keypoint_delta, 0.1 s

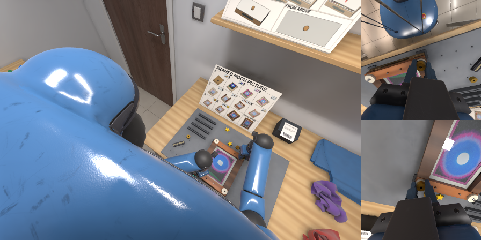R 357 793 228, 0 100 0, -99 0 14, 22. L 92 792 153, 0 100 0, -41 0 91, 24. Base. Camera 862, 0 86 51, 100 0 0

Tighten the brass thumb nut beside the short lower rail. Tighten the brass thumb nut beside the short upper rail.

R500499500511500499489500502 L500500500493500514506500487 B500500500
